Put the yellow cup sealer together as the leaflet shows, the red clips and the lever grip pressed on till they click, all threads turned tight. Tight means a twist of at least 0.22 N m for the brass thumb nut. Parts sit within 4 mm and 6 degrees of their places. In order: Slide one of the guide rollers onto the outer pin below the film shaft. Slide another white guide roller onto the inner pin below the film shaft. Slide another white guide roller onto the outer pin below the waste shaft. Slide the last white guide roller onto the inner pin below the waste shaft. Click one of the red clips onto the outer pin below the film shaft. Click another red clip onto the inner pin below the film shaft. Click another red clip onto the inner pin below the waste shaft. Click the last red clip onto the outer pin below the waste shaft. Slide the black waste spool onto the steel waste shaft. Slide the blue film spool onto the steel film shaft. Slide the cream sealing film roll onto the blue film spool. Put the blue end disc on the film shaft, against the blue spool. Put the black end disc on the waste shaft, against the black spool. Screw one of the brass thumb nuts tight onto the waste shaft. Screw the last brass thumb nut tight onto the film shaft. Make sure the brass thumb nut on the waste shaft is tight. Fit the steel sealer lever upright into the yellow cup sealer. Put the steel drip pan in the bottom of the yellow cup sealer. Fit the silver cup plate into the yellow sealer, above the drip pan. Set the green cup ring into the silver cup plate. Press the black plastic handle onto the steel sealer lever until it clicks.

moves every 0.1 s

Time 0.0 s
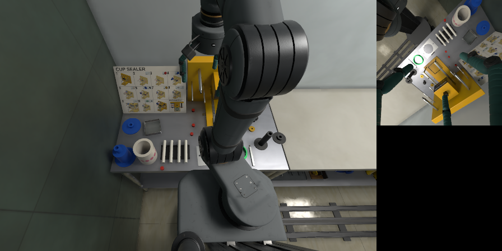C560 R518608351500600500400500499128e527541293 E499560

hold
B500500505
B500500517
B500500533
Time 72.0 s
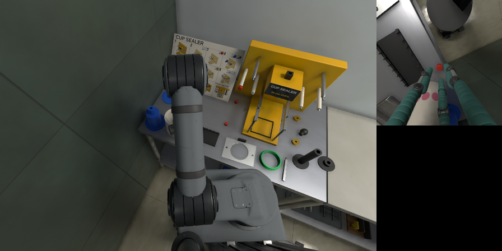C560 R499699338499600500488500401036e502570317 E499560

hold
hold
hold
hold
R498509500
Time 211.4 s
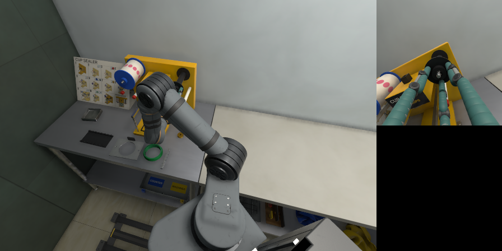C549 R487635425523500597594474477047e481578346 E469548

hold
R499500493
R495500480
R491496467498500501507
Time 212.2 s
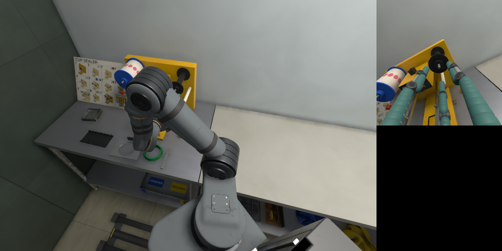C549 R483631406525516596595476479054e483563330 E469548

R498499481483503507500
R499501483483503507500
R500504485483503506500
R501507487483503506500
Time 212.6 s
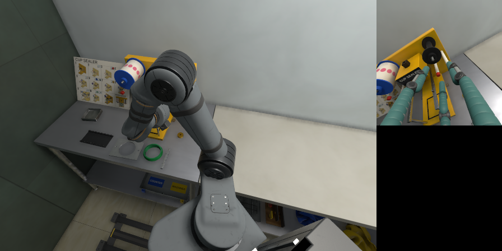C549 R483631398526542587596481481054e496552324 E469548

R501510489483502507500
R501512491483502507500
R502514493484503507500
R502517495484503507500
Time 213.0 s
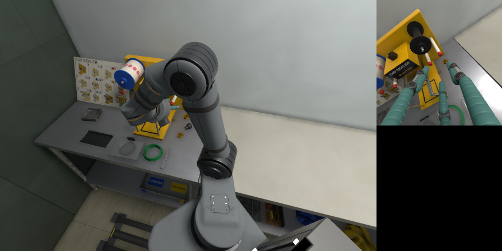C549 R484636393523564573597486481054e506549324 E469548

R503520497483502506500
R505523499483502506500
R505526501483502507500
R504528503483502507500
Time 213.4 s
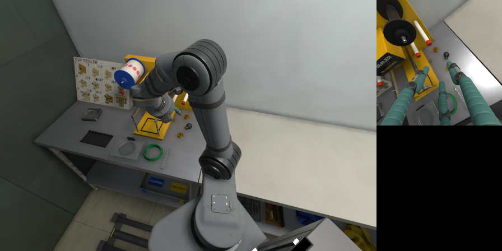C549 R485646393519583553598490481054e510549328 E469548

R505530505483502507500
R506533506483503507500
R506536508484503507500
R506539511484502507500
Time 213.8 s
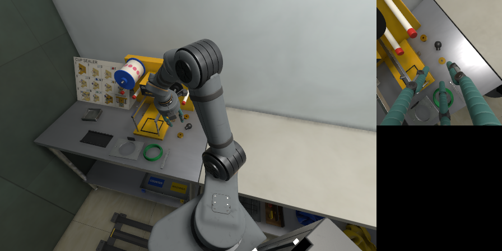C549 R487661396512595530598495479054e509554340 E469548

R507541513484502508500
R508543515484502507500
R509545517485502507500
R507542514489501505500
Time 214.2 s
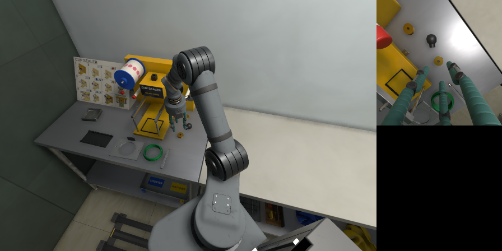C549 R490679402503600506597499476054e509566360 E469548

R504535508494500503500
R501524503498500502500
R500515500
R500508499
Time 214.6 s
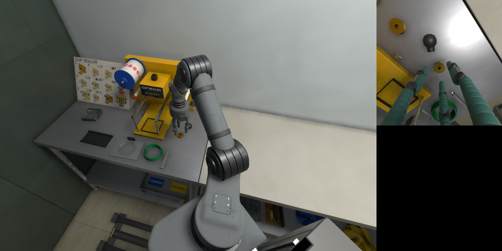C549 R492691405499600500597501475054e510575368 E469548

hold
hold
hold
hold
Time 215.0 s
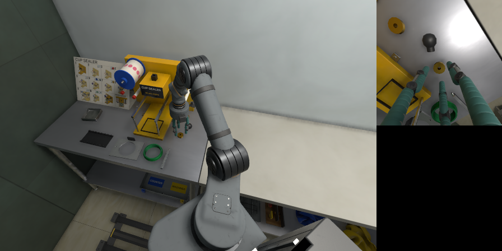C549 R492692405499600500597501476054e509575368 E469548

hold
R500509500500500499500e500508502
R499517500500501499500
R500518500
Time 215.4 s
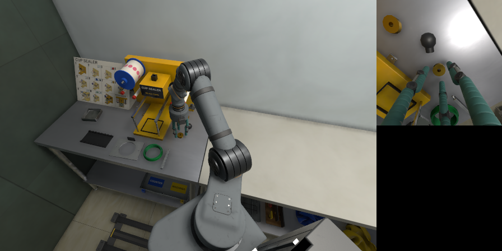C549 R491697405500600500597500475054e509579369 E469548

R500515500
R500512500
R500508500
R500504500
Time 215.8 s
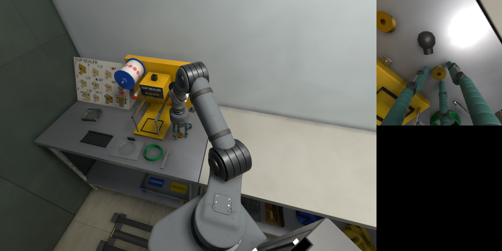C549 R491701405500600500597500475054e508582371 E469548

hold
R500500500
R500500500500500500460
R500500500500500500460
R500500500500500500460
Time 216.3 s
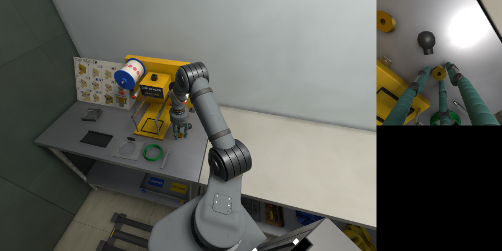C549 R491701405500600500597500475044e508582371 E469548

R500500500500500500460
R500500500500500500460
hold
hold
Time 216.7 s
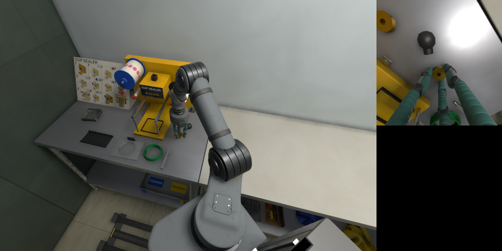C549 R491701405500600500597500475035e508582371 E469548

hold
hold
hold
R500484501
R500468501501499500500
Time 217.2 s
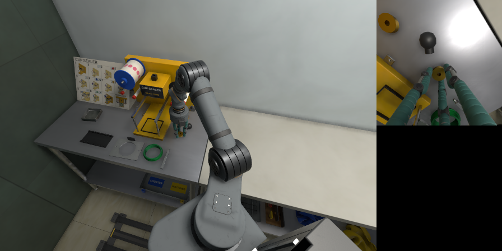C549 R491697405500600501597500475035e509581370 E469548

R500458500504498497500
R498457500508496493500
R497461501511495490500
R497468502512494489500
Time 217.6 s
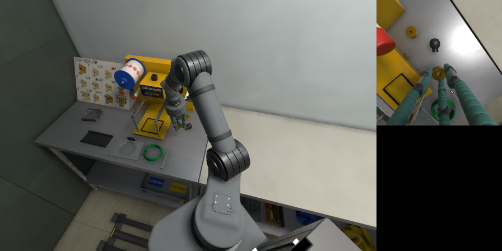C549 R491679405509599514598493481035e508568360 E469548

R497471502513493489500
R497472502514493489500
R496473502515494489500
R496474502514494489500
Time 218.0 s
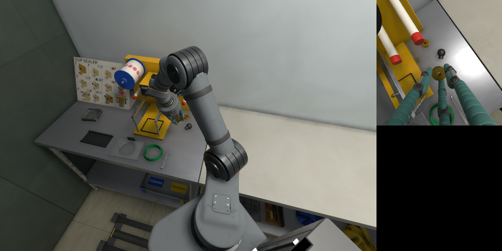C549 R490667406522591536597481488035e503561349 E469548

R496475503514493488500
R496476503514493488500
R496476502514493489500
R496477502514494489500
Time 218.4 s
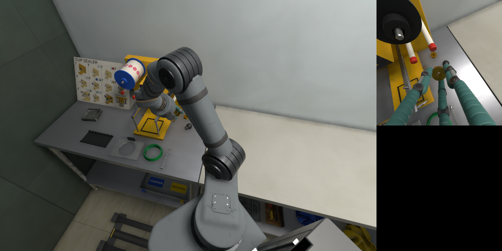C549 R488657407531577556594467492035e499559341 E469548

R496478502515494489500
R496480502515493489500
R496481501514493489500
R496481501514494489500
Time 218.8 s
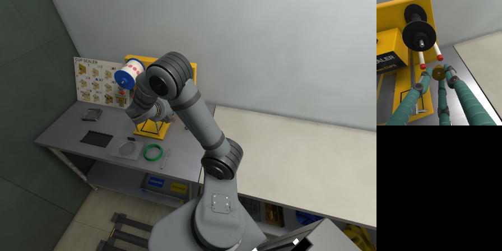C549 R487648408535557574589454493035e493559336 E469548

R496482501514494489500
R495483502514493489500
R496484501514493489500
R496485501514494490500e485515496
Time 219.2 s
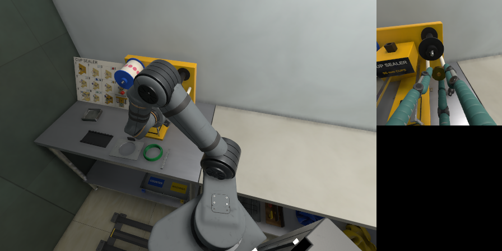C549 R485641408534534587581442491035e486563334 E469548

R496486501514494490500
R496487501514494489500
R495489500514493489500
R496492501514494490500
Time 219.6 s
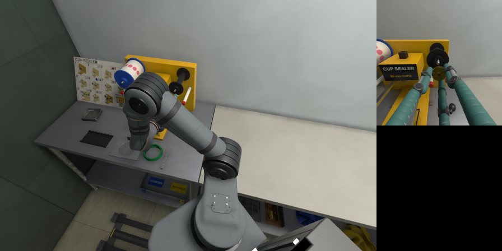C549 R483635409529510595572433485035e478571333 E469548

R500495508511495492500
R503497515506497495500
R504499515503499498500
R503499510
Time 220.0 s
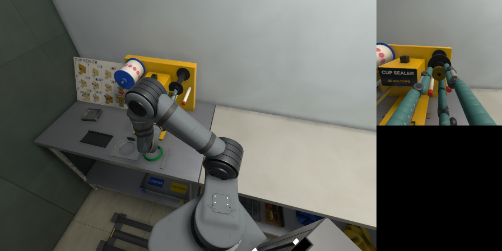C549 R483634414526499597569430481035e475577338 E469548

R501499505
hold
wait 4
R500500499
hold
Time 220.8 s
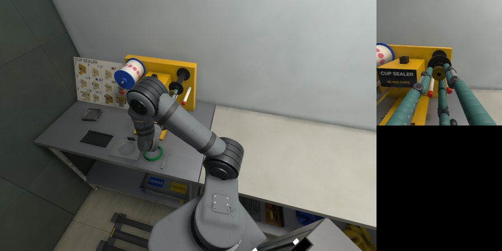C549 R484634415526499597569430481035e476577339 E469548

hold
hold
R502500504499500500500
R504501508499499500500
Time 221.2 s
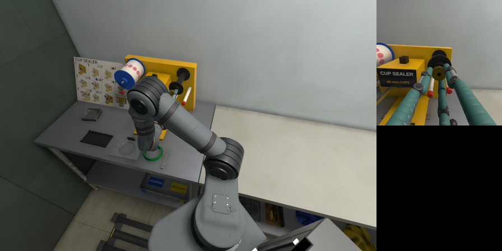C549 R484634416526500597569429482035e477577339 E469548

R504501510
R503500509
R501499505
hold
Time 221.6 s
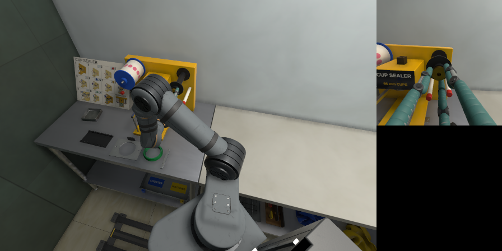C549 R485634419525500597569429482035e479577342 E469548

hold
R500500501505500521500
R500500501511500542500
R500500501513500550500
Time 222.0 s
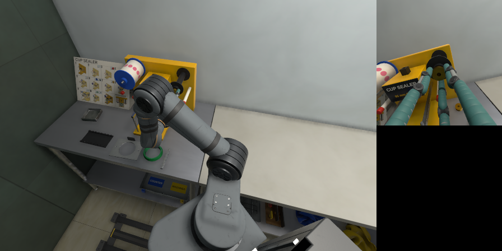C549 R485634419525500597590464477035e480577341 E469548

R500500501513500550500
R500500501513500551500
R500500501513500551500
R500499501513500550500
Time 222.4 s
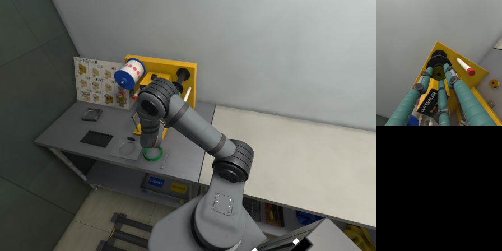C549 R485634419525500597589540477035e483579340 E469548

R500499501513500550500
R500499501513500551500
R500499501513500551500
R500499501513500550500e513505493
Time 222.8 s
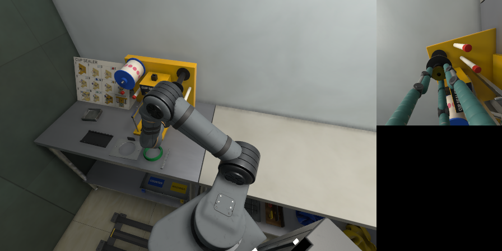C549 R485635419525500597535593491035e487580338 E469548

R500499501513500550500
R500499501513500551500
R501499501512500550500
R501499500512500550500
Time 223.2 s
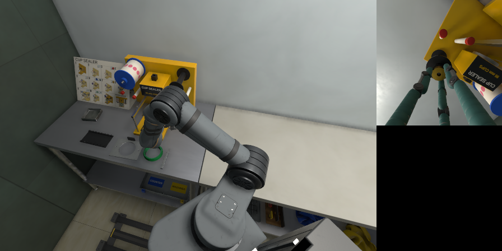C549 R485634419525500597462592509035e492582336 E469548

R501499500513500551500
R501499500513500551500
R501499500513500550500
R501499500513500550500
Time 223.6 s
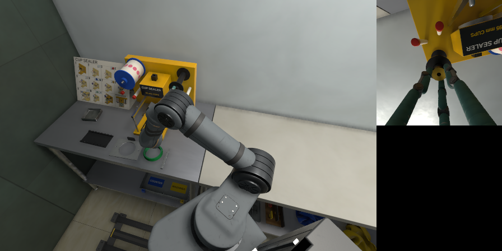C549 R485634419525500597410537523035e494584334 E469548

R501500500513500551500
R501500500513500550500e509506494
R501500500512500550500
R502500500512500550500
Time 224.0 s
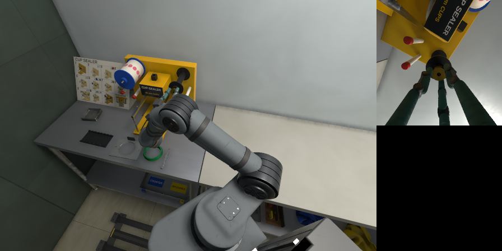C549 R485634419525500597411460523035e498586332 E469548

R501500500512500547500
R501500500507500529500
R501500500502500510500
hold
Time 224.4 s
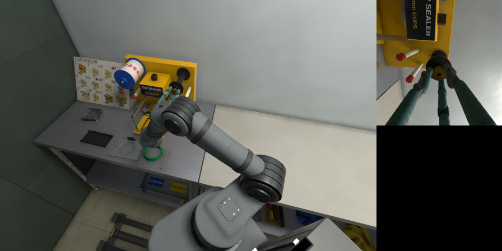C549 R485634419525500597431430518035e499587331 E469548

hold
R501501500500500498510
R500501500498500493500
R500501499493500476500
R500501499489500458500
